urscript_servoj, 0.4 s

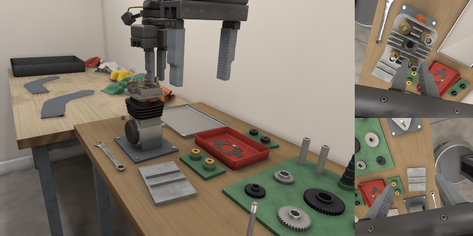R joints 127 43 -118 124 -74 21 74, 444 -298 266, 0 0 -100, -100 -6 0, 76. L joints 110 -6 -109 87 -70 20 109, 496 -30 203, 1 0 -100, 96 26 1, 21. Torso joints 767. Base. Camera 235 -590 339, 47 80 -37, 87 -49 3
servoj([2.2112, 0.7466, -2.0670, 2.1559, -1.2857, 0.3595, 1.2861]) # right
rq_move(80) # right
servoj([1.9174, -0.1033, -1.9051, 1.5270, -1.2175, 0.3543, 1.9015]) # left
rq_move(206) # left
set_torso([0.767])
set_base([0.000, 0.000, 0.0000])

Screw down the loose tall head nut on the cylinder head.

servoj([2.2105, 0.7466, -2.0672, 2.1559, -1.2852, 0.3584, 1.2861]) # right
servoj([1.9128, -0.1055, -1.9010, 1.5199, -1.2261, 0.3534, 2.3205]) # left
set_base([0.000, 0.000, 0.0002])
